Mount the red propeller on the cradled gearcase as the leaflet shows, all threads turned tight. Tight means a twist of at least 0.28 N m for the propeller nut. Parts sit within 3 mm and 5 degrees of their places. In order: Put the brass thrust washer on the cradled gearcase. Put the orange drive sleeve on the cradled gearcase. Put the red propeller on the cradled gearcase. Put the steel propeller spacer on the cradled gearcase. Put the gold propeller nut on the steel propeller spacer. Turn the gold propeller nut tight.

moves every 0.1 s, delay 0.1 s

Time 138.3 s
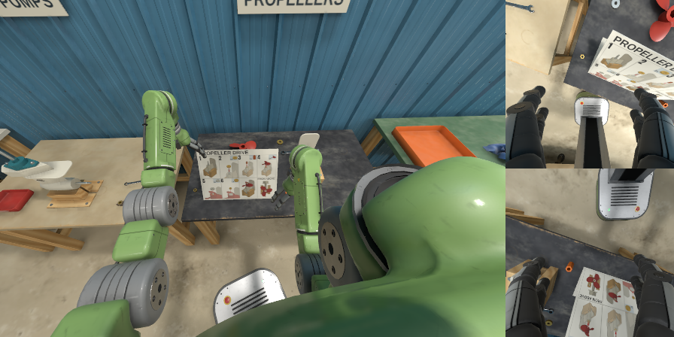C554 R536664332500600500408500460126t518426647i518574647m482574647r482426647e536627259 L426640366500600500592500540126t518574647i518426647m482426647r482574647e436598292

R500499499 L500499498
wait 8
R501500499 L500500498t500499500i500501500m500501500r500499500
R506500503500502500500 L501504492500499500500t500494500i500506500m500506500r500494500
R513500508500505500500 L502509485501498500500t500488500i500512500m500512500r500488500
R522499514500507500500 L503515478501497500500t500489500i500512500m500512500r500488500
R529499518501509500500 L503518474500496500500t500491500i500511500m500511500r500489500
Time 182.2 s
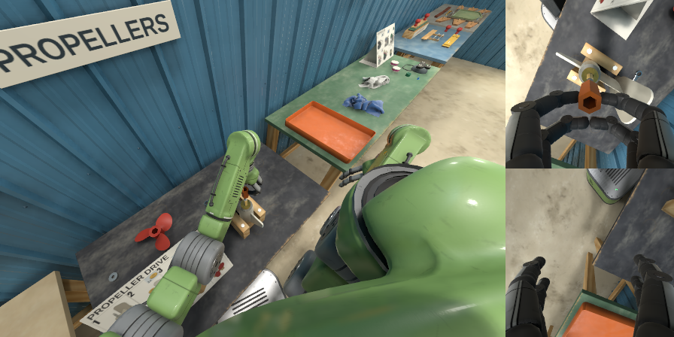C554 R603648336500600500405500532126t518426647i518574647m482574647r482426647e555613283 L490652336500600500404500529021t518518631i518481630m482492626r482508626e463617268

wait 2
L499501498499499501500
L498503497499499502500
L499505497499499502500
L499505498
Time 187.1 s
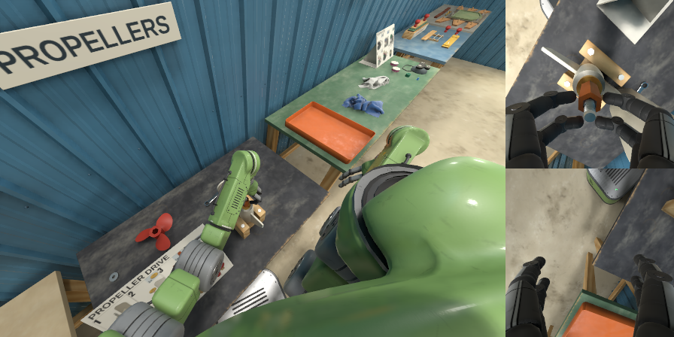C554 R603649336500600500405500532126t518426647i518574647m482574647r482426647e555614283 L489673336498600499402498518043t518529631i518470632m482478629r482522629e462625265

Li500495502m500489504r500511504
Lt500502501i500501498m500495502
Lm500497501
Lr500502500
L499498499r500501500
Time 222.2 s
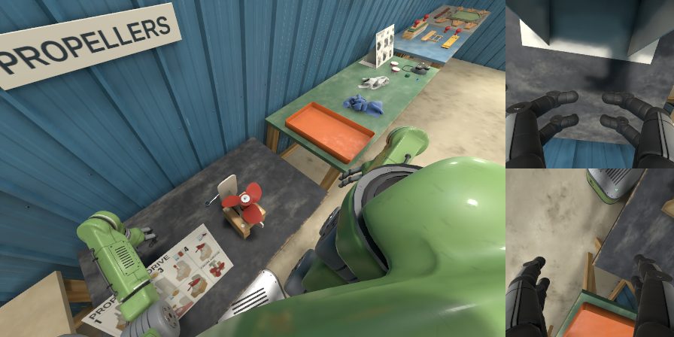C554 R604649337500600500405500532126t518426647i518574647m482574647r482426647e556615283 L383690286501600500437501423030t518523630i518477631m482477631r482523631e436638232

L459516463499493501500
L460516462499493501500
L461516461500493501500
L462516459500493501500
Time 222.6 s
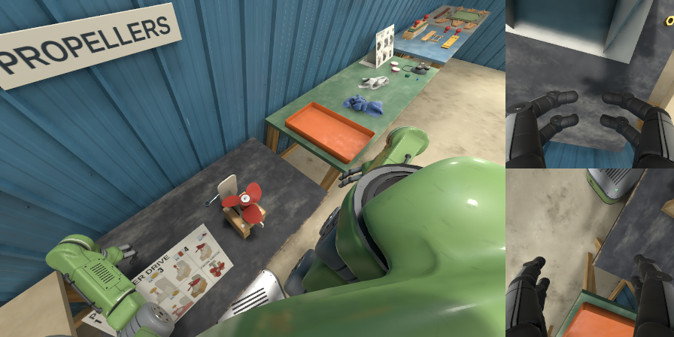C554 R604649337500600500405500532126t518426647i518574647m482574647r482426647e556615283 L368696272500600500444500417030t518523630i518477631m482477631r482523631e433639231

L464516457500492501500
L467516456499492501500
L471517454499492501500
L475517452499491501500
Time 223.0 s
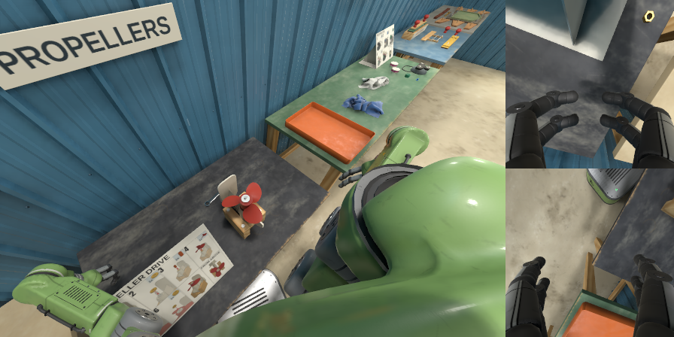C554 R604649337500600500405500532126t518426647i518574647m482574647r482426647e556615283 L352704252500600500455500411030t518523630i518477631m482477631r482523631e425639229

L484518449500489500500
L494518447500487500500
L507517448499485501500
L520516451499484501500
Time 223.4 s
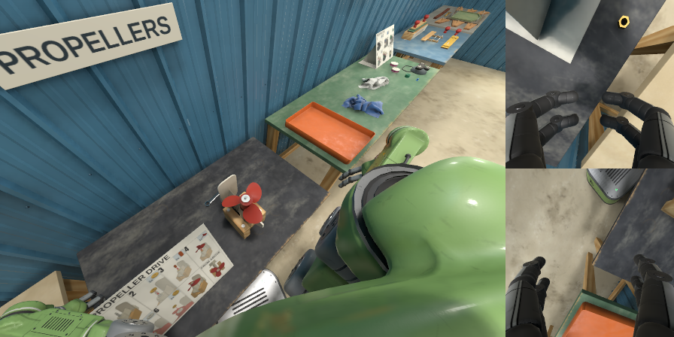C554 R604649337500600500405500532126t518426647i518574647m482574647r482426647e556615284 L349712231501600500472501404030t518523630i518477631m482477631r482523631e425640224

L529515458499485501500
L532513466499487500500
L528511475499489500500
L521509483499492500500
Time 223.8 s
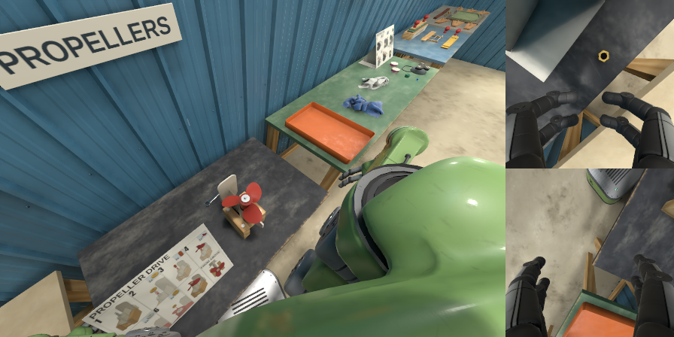C554 R604649337500600500405500532126t518426647i518574647m482574647r482426647e556615284 L360717216500600500491500400030t518523630i518477631m482477631r482523631e436643222

L513506491500496500500
L505503496
hold
hold
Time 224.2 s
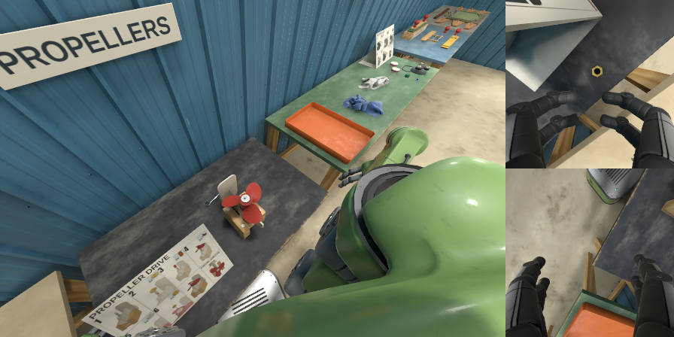C554 R604649337500600500405500532126t518426647i518574647m482574647r482426647e556615284 L364719214500600500495500400030t518523630i518477631m482477631r482523631e439643222

hold
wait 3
L501500500
hold
hold
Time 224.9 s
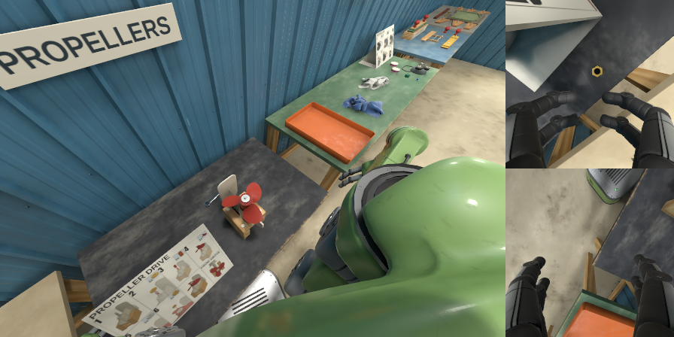C554 R604649337500600500405500532126t518426647i518574647m482574647r482426647e556615284 L364719214500600500495500400030t518523630i518477631m482477631r482523631e440643222

hold
L506503496500497500500e506509500
L512508492500495500500e511509501
L515514490500494500500
L513518491500495500500
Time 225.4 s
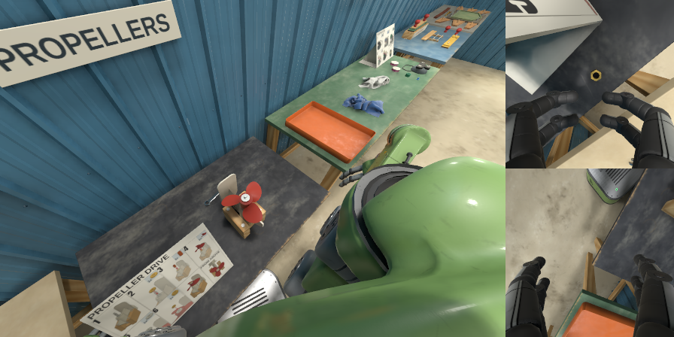C554 R604647337500600500405500532126t518426647i518574647m482574647r482426647e556613284 L367719212500600500499500400030t518523630i518477631m482477631r482523631e443643222

L509525494500497500500
L503527497500498500500
L500524499
L500517499
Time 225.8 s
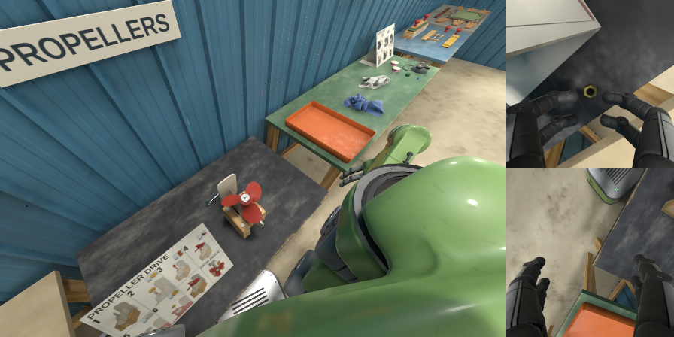C554 R604647337500600500405500532126t518426647i518574647m482574647r482426647e556613284 L370730210500600500504500400030t518523630i518477631m482477631r482523631e442644222

L500508500
L500502500
hold
hold
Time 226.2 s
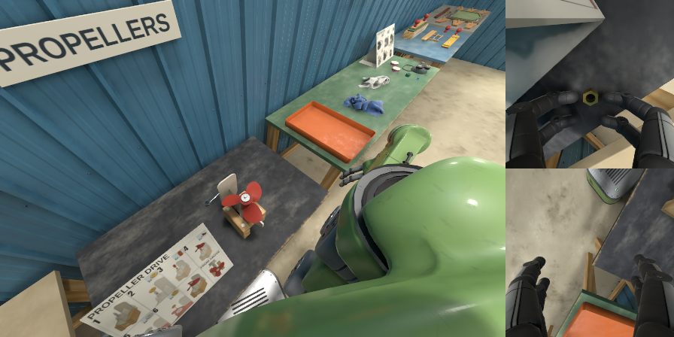C554 R604647337500600500405500532126t518426647i518574647m482574647r482426647e556613284 L370733210500600500504500400030t518523630i518477630m482477630r482523630e442645222

hold
Lt500496500i500503500m500503500r500497500
Lt500494500i500505500m500505500r500495500
hold
L500500499t500497500i500505500m500505500r500495500
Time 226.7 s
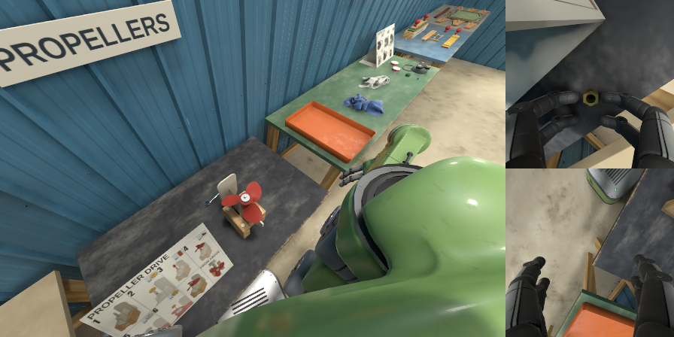C554 R604647337500600500405500532126t518426647i518574647m482574647r482426647e556613284 L370733210500600500504500400023t518519630i518480630m482480630r482520630e442645222

Lt500498500i500505500m500505500r500495500
Lt500498500i500505500m500505500r500495500
Lt500501500i500500501m500505500r500495500
Lt500502500i500499500m500505500r500495500
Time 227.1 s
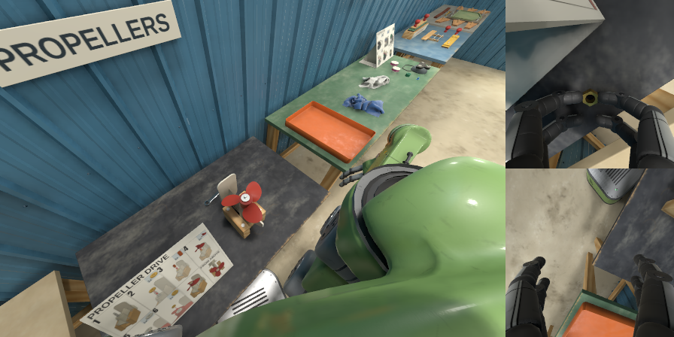C554 R604647337500600500405500532126t518426647i518574647m482574647r482426647e556613284 L370733210500600500504500400017t518517631i518484631m482486630r482514630e442645222

Lm500505500r500495500
Lm500505500r500495500
Lm500505500r500495500
Lm500505500r500495500
